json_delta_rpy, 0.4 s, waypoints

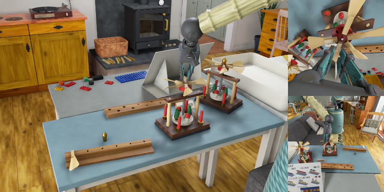R 676 -437 247, 23 -31 -92, 82 58 1, 17. Base. Camera 126 570 705, 55 -71 -45, -79 -62 1

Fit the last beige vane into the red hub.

{"arm": {"position": {"x": 19.2, "y": 40.4, "z": 50.0}, "rotation": {"roll": 0.1, "pitch": 0.1, "yaw": -0.8}}}
